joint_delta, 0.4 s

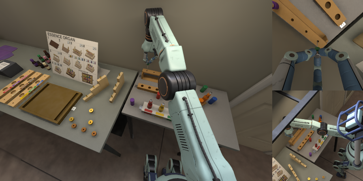R joints -21 57 12 -4 100 -73, 616 235 158, 1 0 -100, -6 100 0, 8, tips 0 -12 145, 10 5 146, -11 6 146. Torso joints 205. Base. Camera 49 222 594, 58 10 -81, 16 -99 0

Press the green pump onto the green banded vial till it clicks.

R502340784502359506492t500511494i485491490m515492491 B500500500
